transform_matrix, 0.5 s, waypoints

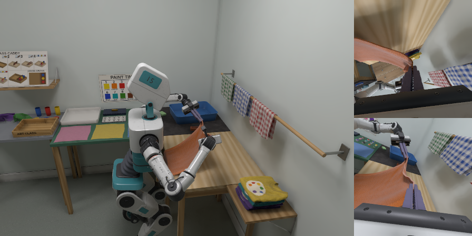R 446 -149 241, 37 85 -37, 91 -25 33, 3. L 446 94 241, 37 -85 -38, 91 25 33, 3. Base. Camera -33 -1416 1024, 18 88 -44, 98 -18 2
right matrix: -0.186 0.912 0.365 0.446 0.461 -0.247 0.852 -0.149 0.868 0.327 -0.375 0.241; gripper: 0.003
left matrix: 0.185 0.912 0.366 0.446 0.462 0.248 -0.851 0.094 -0.867 0.327 -0.376 0.241; gripper: 0.003
base: 0.000 0.000 0.000

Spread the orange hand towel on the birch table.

right matrix: -0.063 0.917 0.394 0.521 0.527 -0.305 0.793 -0.147 0.848 0.258 -0.464 0.190; gripper: 0.000
left matrix: 0.065 0.915 0.398 0.520 0.525 0.308 -0.794 0.099 -0.849 0.260 -0.460 0.191; gripper: 0.005
